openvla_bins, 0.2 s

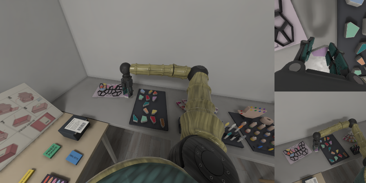R -82 16 805, 1 79 62, 81 36 -46, 47. Base. Head -39 39. Camera 1386, 0 -78 -62

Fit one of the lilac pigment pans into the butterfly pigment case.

92 117 141 128 172 164 88 128 128 128 128 128
